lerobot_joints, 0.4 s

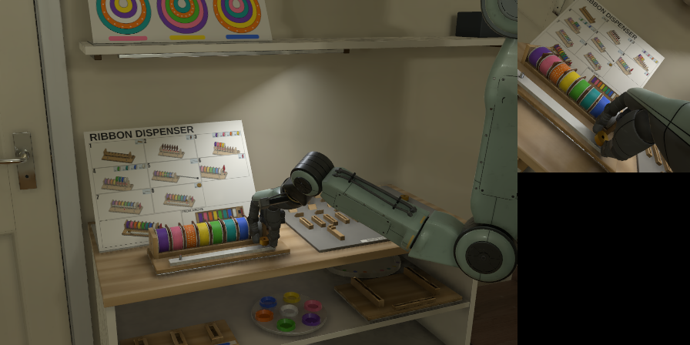R joints -21 -4 115 -27 -69 34, 566 105 44, 20 -5 -98, 95 -21 21, 0, tips 4 43 148, 35 67 149, 8 53 84, -13 50 75. Torso joints 672. Base. Camera -320 851 542, 74 -61 -28, -64 -77 0
{"j1.pos": -21.1, "j2.pos": -4.2, "j3.pos": 114.8, "j4.pos": -26.8, "j5.pos": -69.1, "j6.pos": 33.8, "grip.pos": 0, "thumb_x.pos": 3.6, "thumb_y.pos": 42.7, "thumb_z.pos": 148.5, "index_x.pos": 34.5, "index_y.pos": 67.4, "index_z.pos": 149.4, "middle_x.pos": 8.3, "middle_y.pos": 53.3, "middle_z.pos": 84.3, "ring_x.pos": -13.4, "ring_y.pos": 49.5, "ring_z.pos": 75.1, "t1.pos": 672.2, "forward.pos": 0.0, "left.pos": 0.0, "turn_left.pos": 0.0}

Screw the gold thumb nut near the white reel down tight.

{"j1.pos": -21.1, "j2.pos": -4.1, "j3.pos": 114.8, "j4.pos": -26.8, "j5.pos": -69.1, "j6.pos": 33.8, "grip.pos": 0, "thumb_x.pos": 18.0, "thumb_y.pos": 47.4, "thumb_z.pos": 147.0, "index_x.pos": 26.1, "index_y.pos": 63.2, "index_z.pos": 146.8, "middle_x.pos": 8.3, "middle_y.pos": 53.2, "middle_z.pos": 84.3, "ring_x.pos": -13.4, "ring_y.pos": 49.5, "ring_z.pos": 75.2, "t1.pos": 672.2, "forward.pos": 0.0, "left.pos": 0.0, "turn_left.pos": 0.0}
